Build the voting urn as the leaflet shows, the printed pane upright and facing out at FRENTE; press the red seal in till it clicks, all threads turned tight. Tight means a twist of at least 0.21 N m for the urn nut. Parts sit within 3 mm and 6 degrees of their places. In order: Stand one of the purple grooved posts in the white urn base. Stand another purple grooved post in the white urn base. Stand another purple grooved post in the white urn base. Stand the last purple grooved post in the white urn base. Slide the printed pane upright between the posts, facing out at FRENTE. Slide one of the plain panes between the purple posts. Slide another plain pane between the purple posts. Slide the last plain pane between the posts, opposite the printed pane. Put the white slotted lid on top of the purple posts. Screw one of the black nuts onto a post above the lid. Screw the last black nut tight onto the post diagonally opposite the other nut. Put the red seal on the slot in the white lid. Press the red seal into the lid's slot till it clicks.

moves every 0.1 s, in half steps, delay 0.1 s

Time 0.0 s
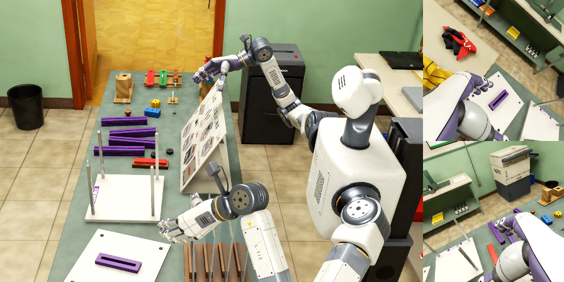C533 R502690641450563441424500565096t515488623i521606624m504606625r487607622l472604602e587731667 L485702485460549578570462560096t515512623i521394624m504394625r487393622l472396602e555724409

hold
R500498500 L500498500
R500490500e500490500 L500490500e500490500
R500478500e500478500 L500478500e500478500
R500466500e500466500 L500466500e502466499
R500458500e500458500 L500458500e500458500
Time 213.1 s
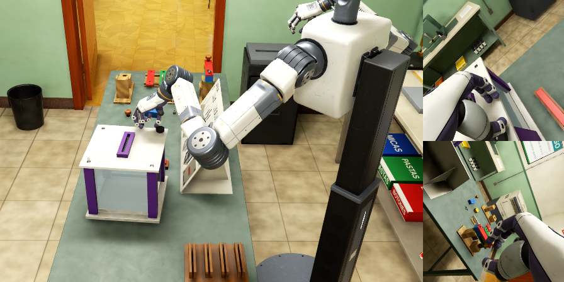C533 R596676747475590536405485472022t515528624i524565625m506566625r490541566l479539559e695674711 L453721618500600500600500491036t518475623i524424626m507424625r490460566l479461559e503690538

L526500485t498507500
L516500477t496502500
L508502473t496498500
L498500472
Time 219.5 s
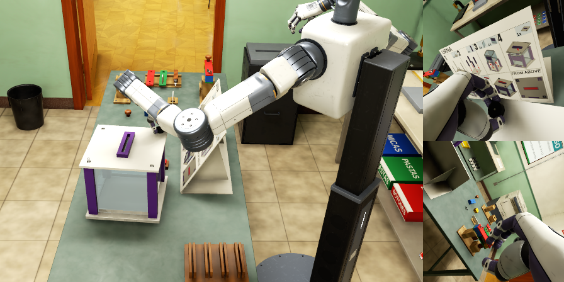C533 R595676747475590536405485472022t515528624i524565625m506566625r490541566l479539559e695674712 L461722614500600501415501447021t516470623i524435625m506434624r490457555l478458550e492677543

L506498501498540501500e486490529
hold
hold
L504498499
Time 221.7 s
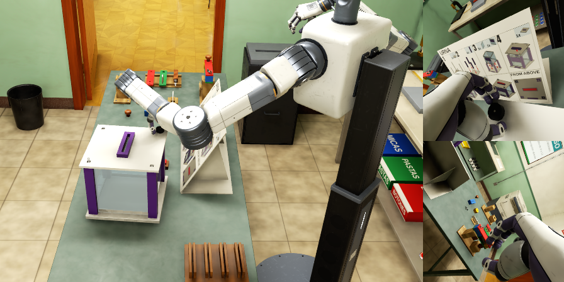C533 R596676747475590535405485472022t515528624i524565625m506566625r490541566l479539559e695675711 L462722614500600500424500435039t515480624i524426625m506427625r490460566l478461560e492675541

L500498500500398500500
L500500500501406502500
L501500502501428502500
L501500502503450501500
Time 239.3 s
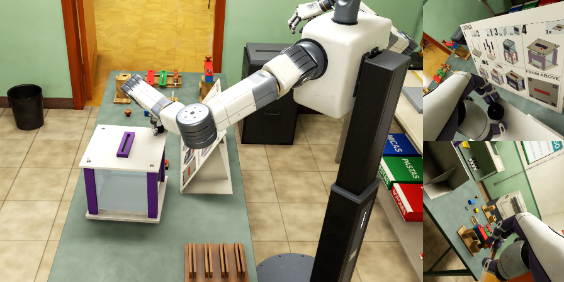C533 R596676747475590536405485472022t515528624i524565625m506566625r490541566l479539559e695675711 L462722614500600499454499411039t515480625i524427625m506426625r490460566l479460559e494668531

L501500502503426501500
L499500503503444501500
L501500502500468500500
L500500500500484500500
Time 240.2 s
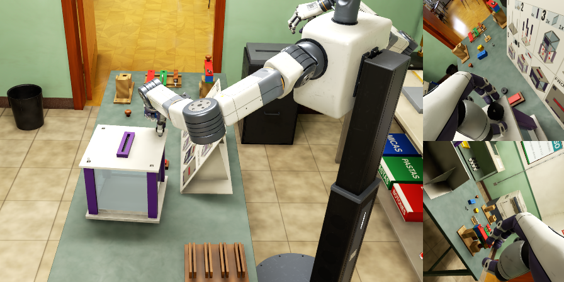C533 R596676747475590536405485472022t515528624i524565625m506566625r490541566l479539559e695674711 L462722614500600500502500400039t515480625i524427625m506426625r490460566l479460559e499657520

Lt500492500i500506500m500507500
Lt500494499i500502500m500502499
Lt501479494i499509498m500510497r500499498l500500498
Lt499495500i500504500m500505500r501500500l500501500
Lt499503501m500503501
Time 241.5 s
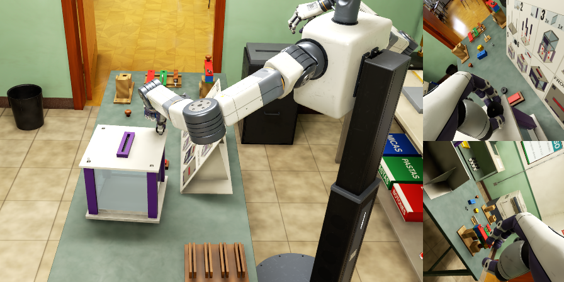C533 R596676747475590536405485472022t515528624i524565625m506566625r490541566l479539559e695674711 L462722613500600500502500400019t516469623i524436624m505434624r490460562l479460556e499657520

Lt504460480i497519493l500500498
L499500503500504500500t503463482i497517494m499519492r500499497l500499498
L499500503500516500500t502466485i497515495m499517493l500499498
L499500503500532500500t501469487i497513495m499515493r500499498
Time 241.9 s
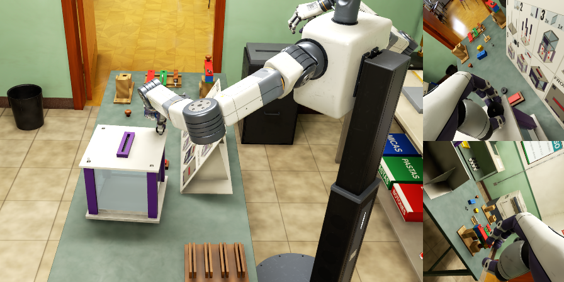C533 R596676747475590536405485472022t515528624i524565625m506566625r490541566l479539559e695674711 L462722613500600500501500400019t517470624i524437624m506435625r490460559l479460553e499657520

L499500503500552500500t500472489i498512496m500514494r500499498l500499499
L501500502500570500500t499474490i498511496m500513495l500499499
L501500502502580499500t497475490m500511495r500499499e476548554
L503500501502578499500t493474490i498513496m500510496r500498499
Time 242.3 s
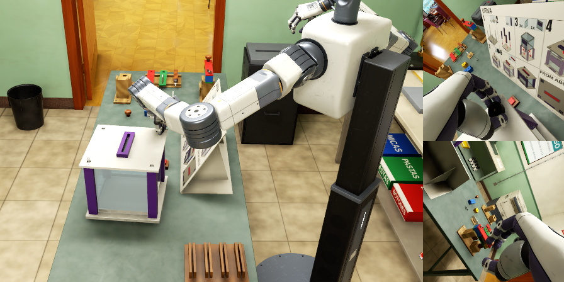C533 R596676747475590536405485472022t515528624i524565625m506566625r490541566l479539559e695674711 L462722614500600500466500406019t523470624i523435625m506437624r490459556l478458551e497663525

L504498499500562500500t491471488i499516495m500511495
L504498499500544500500t490466484i499519493m500513494
L504498499499526498500t490465484m500514494
Lt489466484
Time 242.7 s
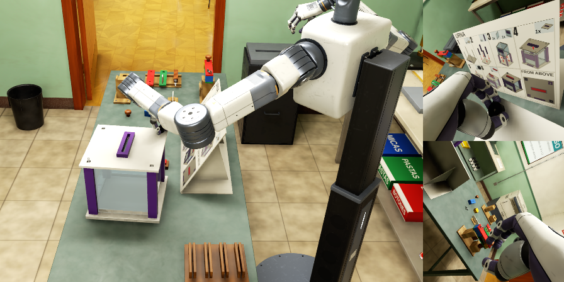C533 R596676747475590536405485472022t515528624i524565625m506566625r490541566l479539559e695674712 L462722614500600500437500423017t525469623i524435625m505438624r490457556l478458551e493669533

Lt488467485i497515495
Lt486470486i497514495m502513494
Lt488474489i497512496m501512495
Lt494487496i499506498m501506498
Lt500500499i501500500m499500500
Lt500502500i501498500m500498500
L503500501t499504500i500496500m500495500
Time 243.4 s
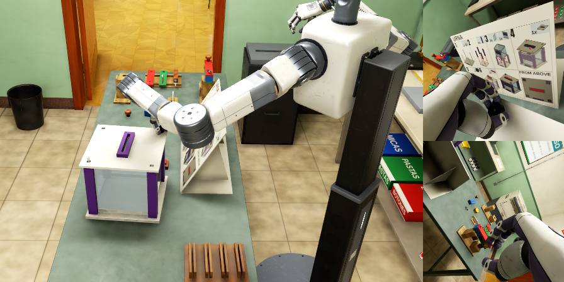C533 R596676747475590536405485472022t515528624i524565625m506566625r490541566l479539559e695674712 L462722614500600500433500426018t526469624i525436625m504437625r490457556l478458551e492670535

Lt495512500i500488500m501488500r500502502l500501502
Lt491513500i499490500m502487500r500501504l501502503
Lt490511501i499493501m502492501r500502507l501502505
Lt494504501l500501503
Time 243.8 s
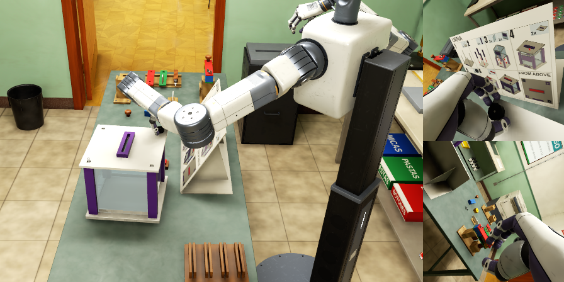C533 R596676747475590536405485472022t515528624i524565625m506566625r490541566l479539559e695674712 L462722614500600500432500426033t524477624i525429625m504429625r490458557l478459552e492670535

Lt497500500
Lt499498500i499500500r500500502l500500502
Lr500500502
hold
Lr500500502l500500502
hold
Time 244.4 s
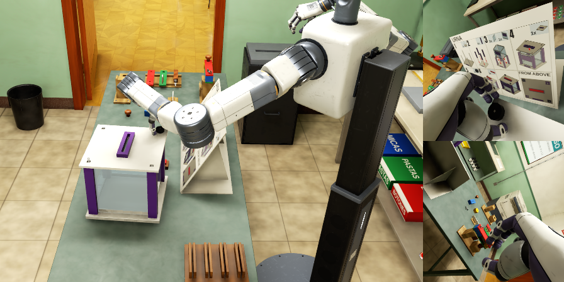C533 R596676747475590536405485472022t515528624i524565625m506566625r490541566l479539559e695675712 L462722614500600500432500426043t515482624i524424626m506424626r490459565l478460558e492670535

hold
L500482500l501500501
L499464503498498501500
L494448513496484501500
L489448527490470499500
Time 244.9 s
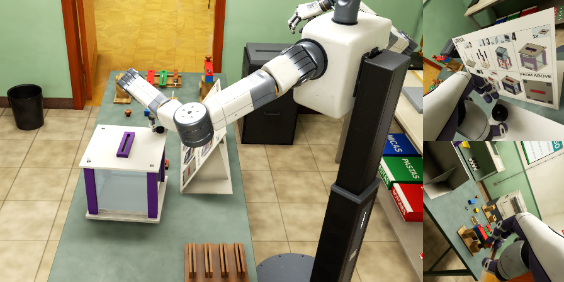C533 R596676747475590536405485472022t515528624i524565625m506566625r490541566l479539559e695674712 L462718614500600500433500426043t515482624i524424626m506424626r490459566l479461559e492669535

L484464542487456499500
L481488551484446498500
L481506554484442498500
L482512553484440498500
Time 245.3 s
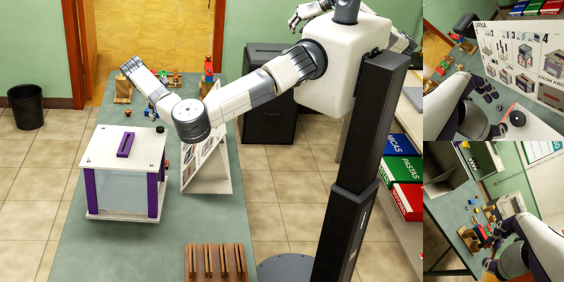C533 R596676747475590536405485472022t515528624i524565625m506566625r490541566l479539559e695674712 L459712622503600491458493409043t515482624i524424626m506424626r490459566l479461559e490668538

L487516549486440497500
L489522545488438496500
L493528543491440497500
L494534542491438497500e496510519
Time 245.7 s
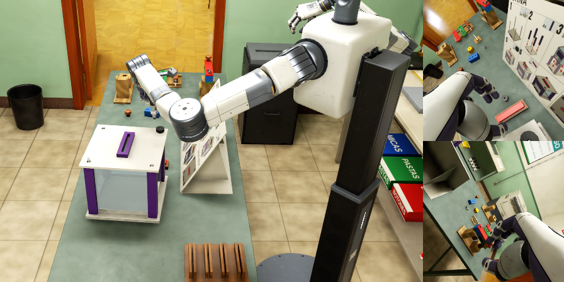C533 R596676747475590536405485472022t515528624i524565625m506566625r490541566l479539559e695674712 L457715630509598485492485401043t515482624i524424626m506424626r490459566l479461559e488671544

L496542541491438497500
L497548538490438499500
L501554533490440499500
L504558531490440499500
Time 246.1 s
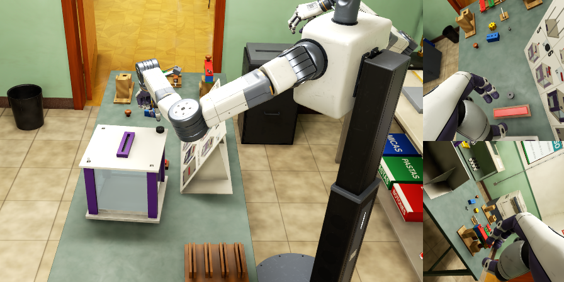C533 R596676747475590536405485472022t515528624i524565625m506566625r490541566l479539559e695675712 L456722638518597484531479407043t515482624i524424626m506424626r490459566l479461559e488674548

L504566528490438499500
L504572528489438502500
L503574527489438505500
L502576525488438508500
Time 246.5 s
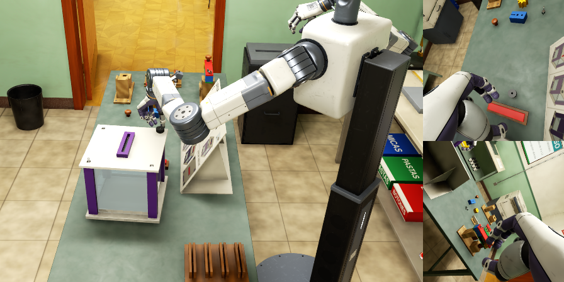C533 R596676747475590536405485472022t515528624i524565625m506566625r490541566l479539559e695675712 L457736644524596486568473432043t515482624i524424626m506424626r490459566l479461559e489680555

L499578524492440513500
L497578524492440517500
L497576524494442521500
L492572524499444524500
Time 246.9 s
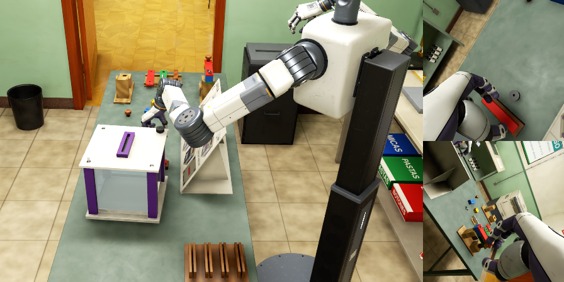C533 R596676747475590536405485472022t515528624i524565625m506566625r490541566l479539559e695674712 L457752649522597490591476467043t515482624i524424626m506424626r490459566l479461559e492689564

L488570525504450528500
L484562523507458529500
L486546519508468526500
L491532511508478519500
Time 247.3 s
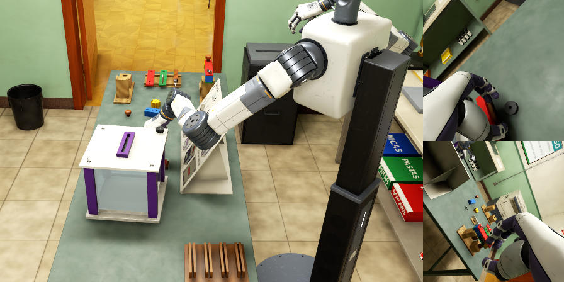C533 R596676747475590536405485472022t515528624i524565625m506566625r490541566l479539559e695674712 L454764654506600497600493497043t515482624i524424626m506424626r490459566l479461559e498698574

L494516506505488511500
hold
hold
hold
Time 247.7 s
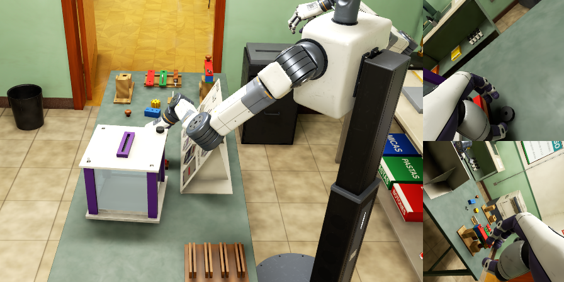C533 R596676747475590536405485472022t515528624i524565625m506566625r490541566l479539559e695675712 L452767655500600500600500504043t515482624i524424626m506424626r490459566l479461559e501701578

L500512500e498496504
L500526500
L500538500
L500544500
L500540500
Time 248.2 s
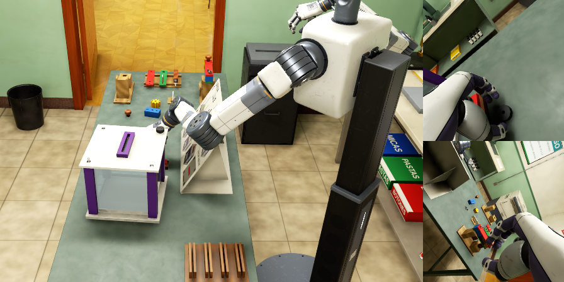C533 R596676747475590536405485472022t515528624i524565625m506566625r490541566l479539559e695674711 L452770655500600500600500504043t515482624i524424626m506424626r490459566l479461559e502701579

L500530500
L500516500
hold
hold
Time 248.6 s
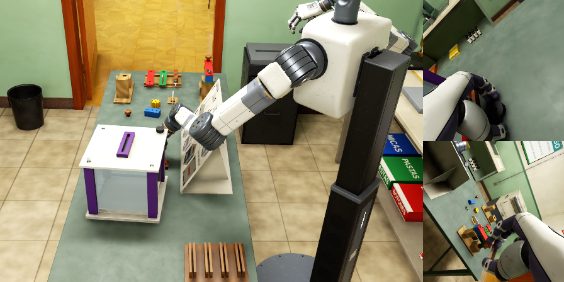C533 R596676747475590536405485472022t515528624i524565625m506566625r490541566l479539559e695674711 L452777655500600500600500504043t515482624i524424626m506424626r490459566l479461559e503703581

hold
Lt500495500i500505500m500505500
L500500500
Li500505500m500506500
Lt500496500i500506500m500506500
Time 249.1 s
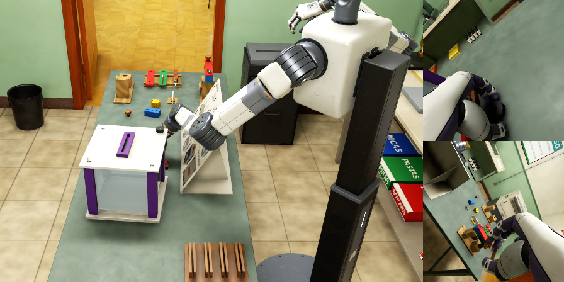C533 R596676747475590536405485472022t515528624i524565625m506566625r490541566l479539559e695674711 L452778655500600500600500504039t515480624i524427626m506426626r490459566l479461559e504703581

Lt500496500i500506500m500506500
Li500506500m500506500
Lt500496500i500506500m500506500
Lt500499500i500501500m500506500
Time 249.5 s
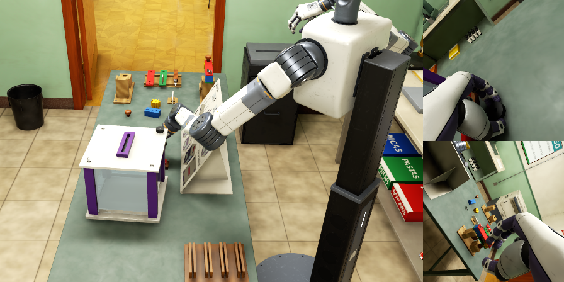C533 R596676747475590536405485472022t515528624i524565625m506566625r490541566l479539559e695674711 L452778655500600500600500504026t515475624i524434626m506434626r490459566l479461559e504703581

Lt499500500m500506500
Lt500495499i500504499m500502499
Lt501488497i499507498m500503497r500500498l500500498
Lt501487497r500500497
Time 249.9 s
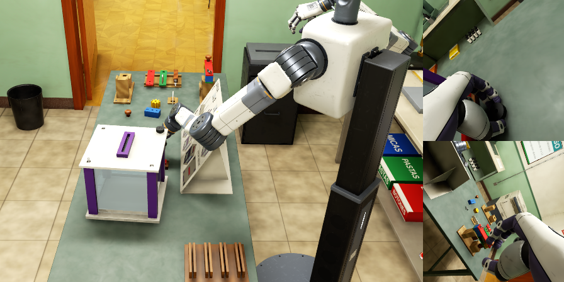C533 R596676747475590536405485472022t515528624i524565625m506566625r490541566l479539559e695674711 L452778655500600500600500504024t515476625i524436626m506439626r490459566l479461559e504703581

Lt501487497i499506498m500504498l500500497
Lt501487497i499507498r499500497
Li499508498r499500497l501499498
Lt501487497m500505498l501499498
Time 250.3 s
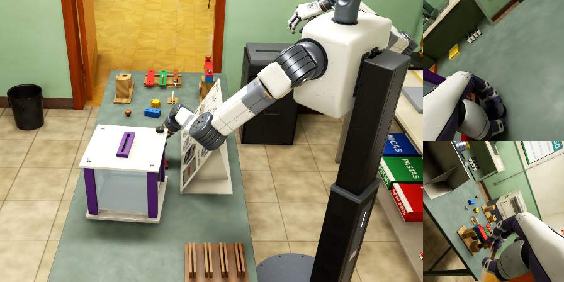C533 R596676747475590536405485472022t515528624i524565625m506566625r490541566l479539559e695674711 L452778655500600500600500504021t515474624i524436625m506438625r491459563l479460557e504703581

Lr500500497l501499498
Lt502486497l500500498
L500490500r500499497l500500498
L500472500t502485496i499509497m500506498l500500498
L502450499r500499498l500499498
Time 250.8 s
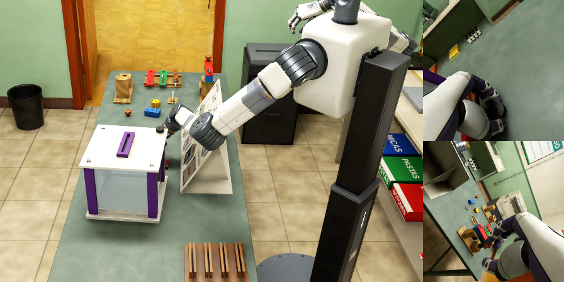C533 R596676747475590536405485472022t515528624i524565625m506566625r490541566l479539559e695674711 L453777655500600500600500504021t515473624i524436626m506438625r490459559l479460553e503703581

L504430499502500499500r500499498
L511412498506498498500t502484496l500499499e477478465
L519394497513494498500i498509497r500499499e476476456
L527382497518492498500t502483495i498510497m499507497e478476452
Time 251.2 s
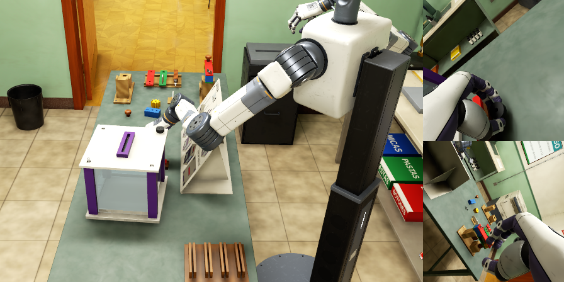C533 R596676747475590536405485472022t515528624i524565625m506566625r490541566l479539559e695674711 L453765655500600502600500505021t515473624i525437625m507439625r490458556l478459551e501700576

L528378496521492496500e483478456
L530378494521492496500e483476461
L529378493521492496500
L529378493521494496500
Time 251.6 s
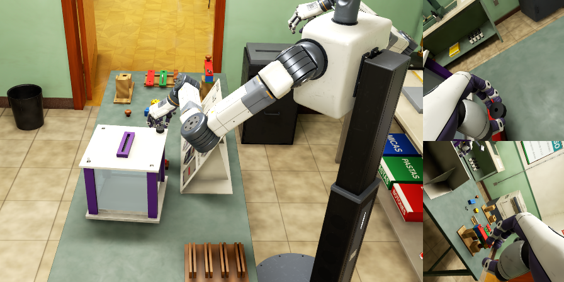C533 R596676747475590536405485472022t515528624i524565625m506566625r490541566l479539559e695675712 L459742655501599515599497510020t515473624i524437625m506439625r490458556l478458551e497695567

L525378491521494496500
L526376488521492496500
L523376484523492494500e484472479
L524380482523494494500e482470481
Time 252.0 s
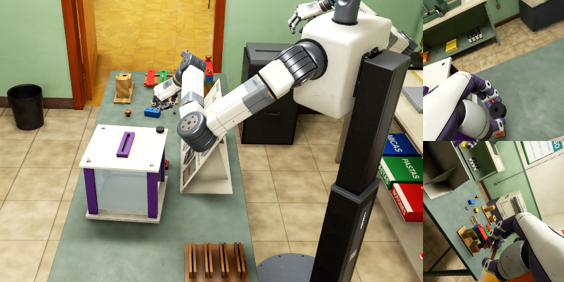C533 R596676747475590536405485472022t515528624i524565625m506566625r490541566l479539559e695675712 L463721654502596528599494513020t515473624i524437626m506439625r490458556l478458551e494691562

L520380479523494494500e483470482
L518380473524494493500e486472483
L515380468526494492500e488472479
L512382461527494494500e487466470
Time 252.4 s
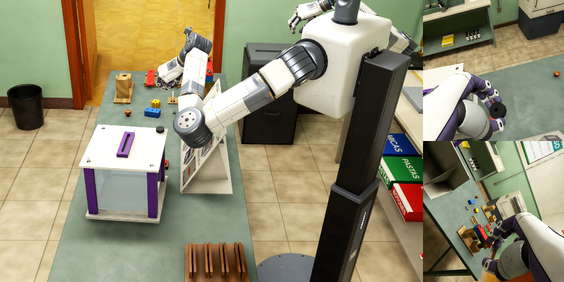C533 R596676747475590536405485472022t515528624i524565625m506566625r490541566l479539559e695674712 L468694650504590544598487517020t515473624i524437626m506439625r490458556l478458551e491686558

L508384454529494493500e485448452
L499392441528494491500e492444433
L490398427529494490500e505450417
L480418412528496491500e527466403
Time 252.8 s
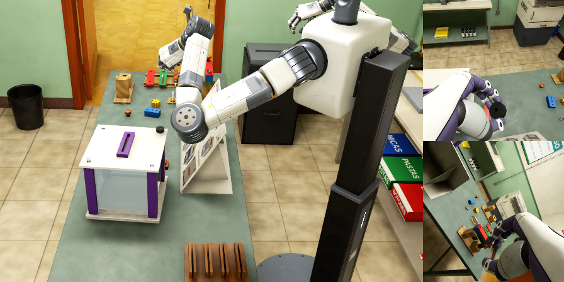C533 R596676747475590535405485472022t515528624i524565625m506566625r490541566l479539559e695675712 L470671642506580560596480518020t515473624i524437626m506439625r490458556l478458551e489677550

L468440399525496491500e546480392
L455468393519496492500t503483495i498511497m500506498e558500403
L446492390514494493500e564534431
L439516394508494494500
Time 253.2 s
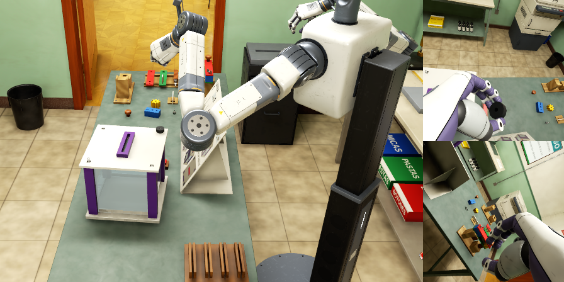C533 R596676747475590535405485472022t515528624i524565625m506566625r490541566l479539559e695675711 L465658624508568573594471517020t515473624i524437626m506439625r490458556l478458551e496673531

L435536399503494493500
L433552403497494495500
L432560409491494494500
L433566415487494494500
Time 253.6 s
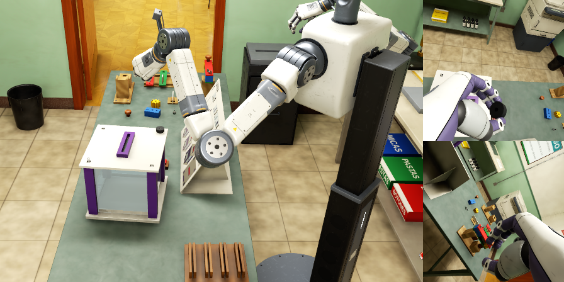C533 R596676747475590535405485472022t515528624i524565625m506566625r490541566l479539559e695675711 L453664604509565575592466519020t516473624i524436626m506439625r490457556l478458551e507683525

L435570421483492497500
L434576423481492496500
L433578429476490497500
L432578435472490494500
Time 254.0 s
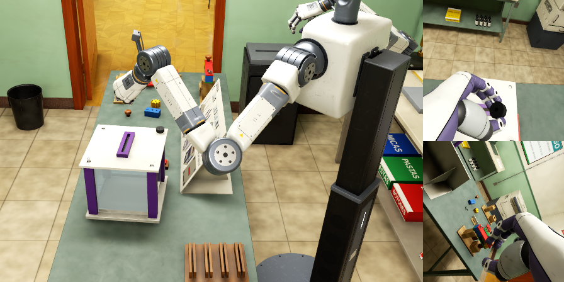C533 R596676747475590536405485472022t515528624i524565625m506566625r490541566l479539559e695674711 L440677588508572569590466526020t516473624i524436626m506439625r490457556l478458551e512686523

L433580439468488495500
L431580443462484497500
L430582448455482497500
L432576459448480498500
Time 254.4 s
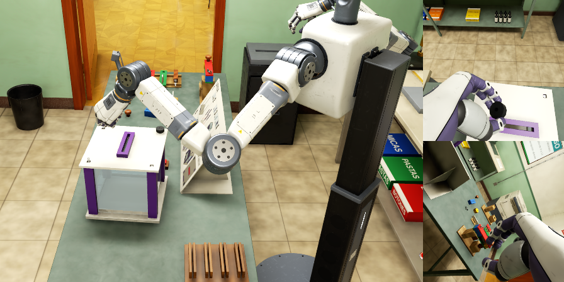C533 R596676747475590536405485472022t515528624i524565625m506566625r490541566l479539559e695674711 L427693575506584553587469539020t516473624i524436626m506439625r490457556l478458551e511682521

L440568471444478499500
L447556482443476502500t501483495i497512496
L455548489445476503500
L467542498455482504500
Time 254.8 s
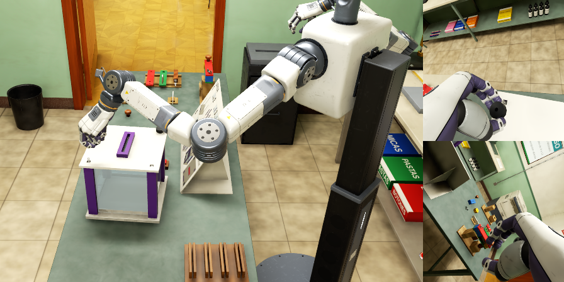C533 R596676747475590536405485472022t515528624i524565625m506566625r490541566l479539559e695674711 L415707567503598521579485559020t516473624i524436626m506439625r490457556l478458551e501673524

L481540503473490503500
L492530503489496502500
L498518501
L502504499498500501500
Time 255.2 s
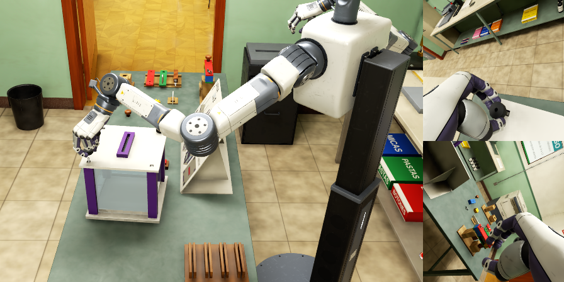C533 R596676747475590536405485472022t515528624i524565625m506566625r490541566l479539559e695674711 L410715566500600501574499567020t516473624i523436626m506439625r490457556l478458551e496676533

hold
hold
L498500501
hold
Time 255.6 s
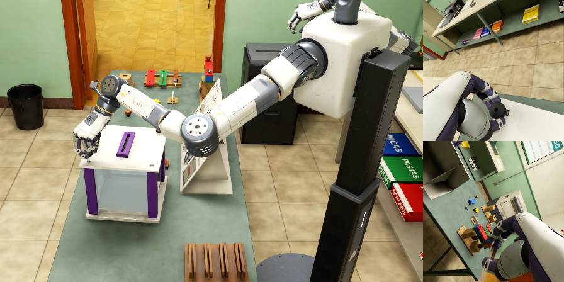C533 R596676747475590536405485472022t515528624i524565625m506566625r490541566l479539559e695674711 L410716566500600500574500567020t516473624i523436626m506439625r490457556l478458551e497677533

L499502498
L499506498503500501500
L499510498504498502500
L499512498
